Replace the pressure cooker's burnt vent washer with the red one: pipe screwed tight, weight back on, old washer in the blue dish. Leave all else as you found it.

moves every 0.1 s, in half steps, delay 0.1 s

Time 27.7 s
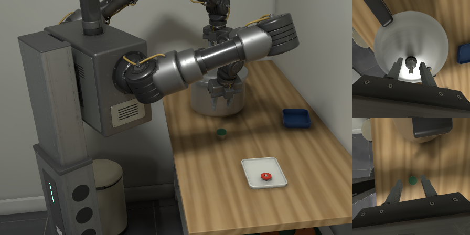C527 R533685641490594533596500529049e565597567 L535666704500600500583500444044e472583705

R501386521499520502500e463420493 L500500500500500500462
R501388521500520500500
R500400518500518500500
R499418515500514500500 L500498500500492500500
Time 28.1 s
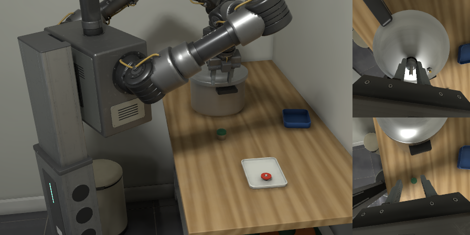C527 R533662645495594534599500516049e558581565 L535666704500600500583500444025e472584706

R500450509 L500498500500456500500
R500480504 L500498500500416500500
L500498500500392500500e504518511
L500498500500388500500e502508505
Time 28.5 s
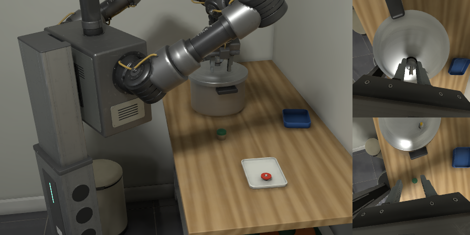C527 R533653646496594534599500511049e554574564 L535666704500600500598500479025e472585707

L500498500500388500500e500500500
L500498500500388500500e499496497
L502498501500388500500e500502500
L502498501500386500500e500500500
